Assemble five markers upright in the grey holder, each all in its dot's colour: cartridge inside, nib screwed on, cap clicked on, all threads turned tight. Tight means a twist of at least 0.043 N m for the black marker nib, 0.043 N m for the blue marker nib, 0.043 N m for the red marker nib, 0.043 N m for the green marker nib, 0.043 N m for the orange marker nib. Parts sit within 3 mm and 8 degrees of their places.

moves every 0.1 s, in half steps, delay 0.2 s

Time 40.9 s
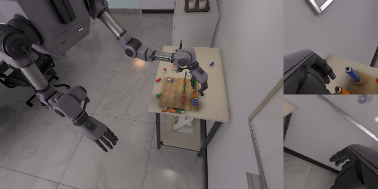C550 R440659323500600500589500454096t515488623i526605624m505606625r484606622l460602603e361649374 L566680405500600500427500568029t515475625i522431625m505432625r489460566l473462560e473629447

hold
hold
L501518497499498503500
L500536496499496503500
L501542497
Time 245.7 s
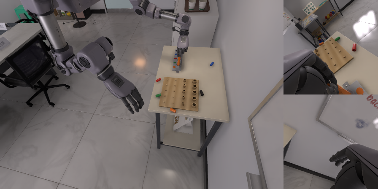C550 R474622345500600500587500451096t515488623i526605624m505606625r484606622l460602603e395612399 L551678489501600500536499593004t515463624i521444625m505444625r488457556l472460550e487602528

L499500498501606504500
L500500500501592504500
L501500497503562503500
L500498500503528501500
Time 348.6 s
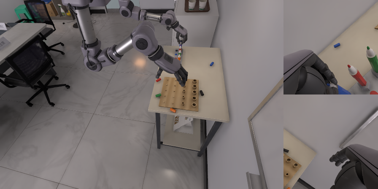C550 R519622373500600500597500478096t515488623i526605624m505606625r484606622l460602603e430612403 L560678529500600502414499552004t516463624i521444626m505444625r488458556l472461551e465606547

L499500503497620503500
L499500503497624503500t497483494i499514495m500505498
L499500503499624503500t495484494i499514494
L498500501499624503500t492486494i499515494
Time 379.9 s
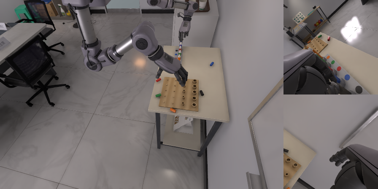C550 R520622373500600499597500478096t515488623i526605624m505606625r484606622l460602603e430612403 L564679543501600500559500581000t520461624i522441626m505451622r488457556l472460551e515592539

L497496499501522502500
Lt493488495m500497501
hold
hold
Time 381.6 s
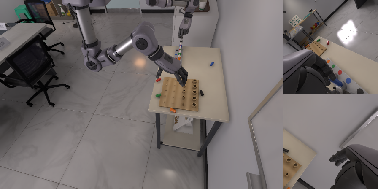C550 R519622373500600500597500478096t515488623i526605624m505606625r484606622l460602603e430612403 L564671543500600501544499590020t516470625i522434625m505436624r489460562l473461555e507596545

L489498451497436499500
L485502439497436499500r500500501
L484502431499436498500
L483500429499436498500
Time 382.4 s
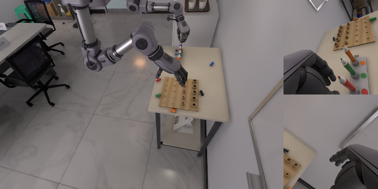C550 R519622373500600500597500478096t515488623i526605624m505606625r484606622l460602603e430612403 L558669520500600500451500587019t515470625i522436625m505437625r489460566l473462559e470605549

L496504484500436500500
L500514496500438500500
L501528497500436500500
L499538498502436499500
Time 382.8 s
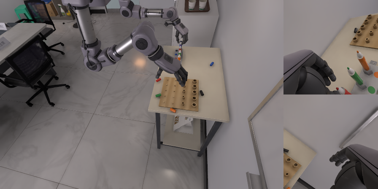C550 R519622373500600500597500478096t515488623i526605624m505606625r484606622l460602603e430612403 L557670515500600500417500556019t515470625i522436625m505437625r489460566l473462559e459609538

L499540498502438499500
L499532498502446499500
L501520497502458499500
L502508499502476499500
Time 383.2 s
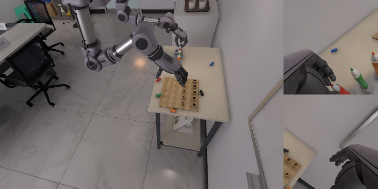C550 R519622373500600500597500478096t515488623i526605624m505606625r484606622l460602603e430612403 L557677515500600500401500516019t515470625i522436625m505437625r489460566l473462559e455611524

hold
L501502502500498500500
hold
hold
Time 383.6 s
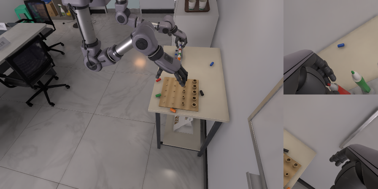C550 R519622373500600500597500478096t515488623i526605624m505606625r484606622l460602603e430612403 L557678515500600500400500505019t515470625i522436625m505437625r489460566l473462559e454612521

hold
hold
L498500501
hold
L498500501
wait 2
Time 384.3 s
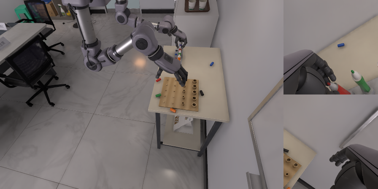C550 R519622373500600500597500478096t515488623i526605624m505606625r484606622l460602603e430612403 L557678515500600500400500505019t515470625i522436625m505437625r489460566l473462559e454612521

L500500500500502500500t500496500i500503500m500504500
L500500500500504500500t500495500i500504500m500505500
L500500500500506500500t500495500i500504500m500505500
L500500500500506500500t500495500i500505500m500505500
L500500500500506500500t500495500i500504500m500505500
L500500500500512500500t500500499i500505500m500501500
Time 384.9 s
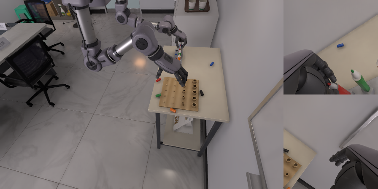C550 R519622373500600500597500478096t515488623i526605624m505606625r484606622l460602603e430612403 L557678515500600500400500507011t515466625i522439625m505441625r489460566l473462559e454612522

L500500500500532500500t500495498i500501499m500503498
L498502501500556500500t501488496i500504498m500506497r500500498l500500498
L499500503501584502500t501481494i499507497m500509496r500500497
L499500503499604503500t501481494i499509497m500509496l500500497
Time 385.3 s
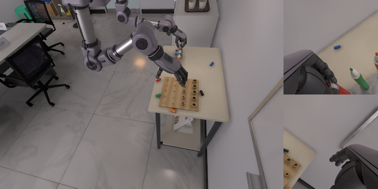C550 R519622373500600500597500478096t515488623i526605624m505606625r484606622l460602603e430612403 L557678515500600500403500525009t515465624i521442625m505442626r489460566l473462559e456611528

L498500501498616501500t500483494r500500497
L498500501498620501500i499512496r500500497l500500498
L498500501499622503500i499514495m500504497l500500498
L503500501499624503500i499515495m500503499r500500497l500500498
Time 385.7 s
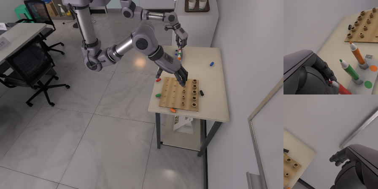C550 R520622373500600500597500478096t515488623i526605624m505606625r484606622l460602603e430612403 L557679516500600501437499577004t516462624i522439626m505446624r489460563l473462557e466609539

L503500501499624503500
L502498499499620503500m500500501r500499497l500499498
L500498500501608502500
L500498500501586502500t497487495i499517494m500497501r500499498l500499498
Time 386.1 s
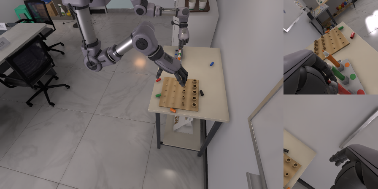C550 R520622373500600500597500478096t515488623i526605624m505606625r484606622l460602603e430612403 L557679516501600500530500595000t518460623i522439626m505452622r489460559l473462554e495605533

L498498501501554502500
hold
L497500499503506501500t497487495i498518493m500495503r500499499l500499499
hold
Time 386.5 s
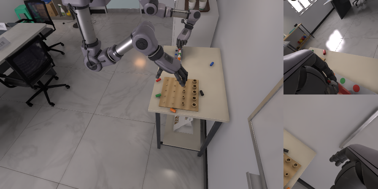C550 R520622373500600500597500478096t515488623i526605624m505606625r484606622l460602603e430612403 L558678516500600499572501569000t517459623i522438626m505454621r488459557l473461552e504603525

hold
L498500501502496499500t499489496i499515495
L498500501502494499500t500496499i500506499m500498501
L498500501500492500500t500501500i500499500m500499500
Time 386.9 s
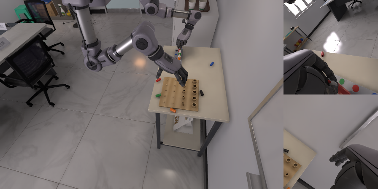C550 R520622373500600500597500478096t515488623i526605624m505606625r484606622l460602603e430612403 L558678516500600499574501567000t516459623i522438626m505454621r488458556l472460551e505602524

L498500501501486502500
L498502501503466501500i500499499m500498500
L497502499502442499500t500501500
L496502501499414498500t500502500i500498500m500496501
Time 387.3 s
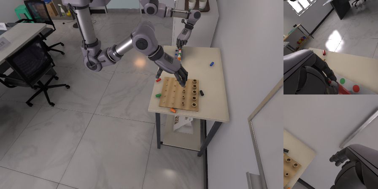C550 R520622373500600500597500478096t515488623i526605624m505606625r484606622l460602603e430612403 L558678516500600500570500571001t516461624i522437627m505454621r488458556l472460551e503603525

L494502502500392500500t500507500i501495500m500488503r500501503l500501502
L496502500500378500500t499508500i500497500m500483504r500501505l500501504
L497500497499376498500t499506500i500500499m500482504r500502506l500501504
L497500497499376498500i500503499r500501506l500501505
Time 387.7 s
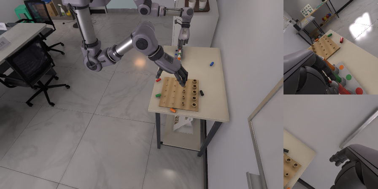C550 R520622373500600500597500478096t515488623i526605624m505606625r484606622l460602603e430612403 L557678516499600501510499599010t516465624i522433626m505447622r488458557l472461552e484607539

L499500496499382498500m500495501r500501505l500501504
L500500496499394496500m500499501
L500500496499416496500i500501500m500501501r500500502l500501502
L502498499500450496500m500503500
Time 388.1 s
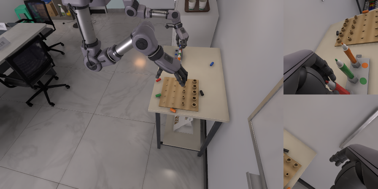C550 R519622373500600500597500478096t515488623i526605624m505606625r484606622l460602603e430612403 L557679515498600500431499572021t515470624i522435625m505433625r489460565l473462558e463610537

L502498499501480497500
hold
Lm500501500
L500500500
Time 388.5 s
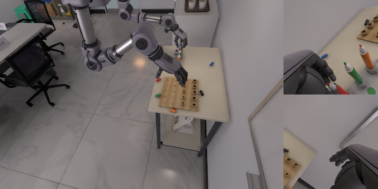C550 R519622373500600500597500478096t515488623i526605624m505606625r484606622l460602603e430612403 L557678515500600500413500548020t515470624i522436625m505435625r489460566l473463559e459610533

hold
hold
L501500502500502500500i500502500m500502500
L501500502500504500500t500497501i500505500m500505500
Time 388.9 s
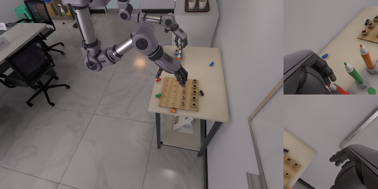C550 R519622373500600500597500478096t515488623i526605624m505606625r484606622l460602603e430612403 L557678515500600500412500548019t515470624i522436625m505436625r489460566l473463559e458610533

L500500500500506500500m500505500
L500500500500506500500t500496500i500505500m500505500
L500500500500506500500t500495500i500505500m500505500
L501500502500512500500t500495500i500505500m500505500
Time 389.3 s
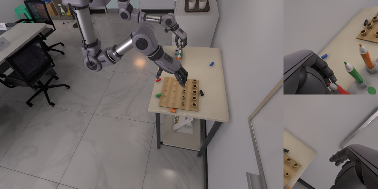C550 R519622373500600500597500478096t515488623i526605624m505606625r484606622l460602603e430612403 L557678515500600500414500551012t515468625i522440625m505440625r489460566l473463559e459610534

L500500500500532500500t500500499i499505500m500501500
L501502502500556500500t501493498i500503499m500503498
L501502502501584502500t501486495i500505497m500506496r500500497l500500498
L499500503501606502500t501480493i499507496m500509495
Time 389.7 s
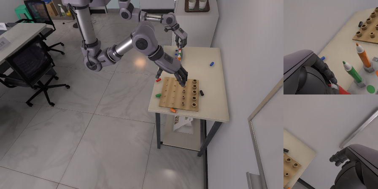C550 R519622373500600500597500478096t515488623i526605624m505606625r484606622l460602603e430612403 L557678515500600500424500565009t515467625i521444626m505443626r489460566l473463559e463609538

L501500502498620501500t500482493r500500497l500500497
L501500502498622501500t499484494i499510496m500510495r500500497
L499498503499622503500t497486495i499511496m500509496r500500497l500500498
L498498501499618503500t496486495i499513496l500500498
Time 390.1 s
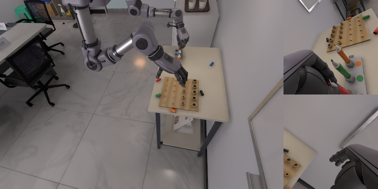C550 R520622373500600500597500478096t515488623i526605624m505606625r484606622l460602603e430612403 L557679516501600501479499598006t519463624i521442625m505443625r489460563l473463557e478607541

L498498501501606502500t496486495m500506497r500500497l500500498
L500498500501586502500
L500498500503550501500i499514494r500499497l500499498
L498498501503520501500t500486495i499516494l500499498
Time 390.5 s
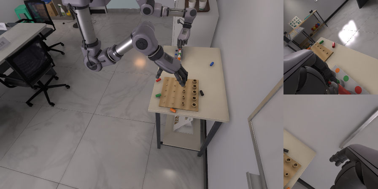C550 R520622373500600500597500478096t515488623i526605624m505606625r484606622l460602603e430612403 L558679516501600499563500577002t516462623i522440626m505450622r489460559l473463555e503603526

hold
Lt501486495r500499499l500499498
L501500502500498500500t501489496i499512496l500499499
L501500502500496500500t500496499i500504499l500500501
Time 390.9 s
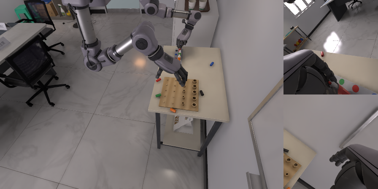C550 R519622373500600500597500478096t515488623i526605624m505606625r484606622l460602603e430612403 L557678516500600500574500567001t514462623i522441626m505451622r488459557l473462553e504602524

L501500502500496500500t500501500i500500499r500501501l500501501
L498500501500494500500i500500499m500499500
L498500501500486500500t500501500i500500499m500498500
L500500500500466500500t500501500i500499500
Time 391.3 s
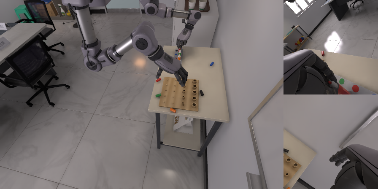C550 R519622373500600500597500478096t515488623i526605624m505606625r484606622l460602603e430612403 L558678516500600500573500569003t514463624i522439626m505451622r488459557l473462553e504602525

L500500500500444500500t500503500i500497500m500496501
L498500501502414499500t500506500i500495500m500489502r500500502l500500502
L496502501500390500500i500497499m500489502r500501505l500500504
L496502500499378498500t501504501i500499500m500491502r500501506l500501505
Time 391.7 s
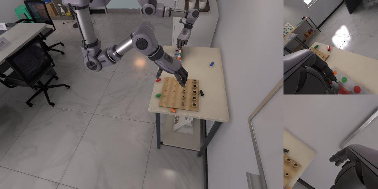C550 R520622373500600500597500478096t515488623i526605624m505606625r484606622l460602603e430612403 L558678516500600500549500587008t514465624i522437626m505448622r488459557l473462553e496605532

L497500497499378498500i500501500m500495502r500500506l500500504
L498500494499380498500r500500504l500500503
L499500496499382496500i500501500m500497502
L499500498499394496500m500498501
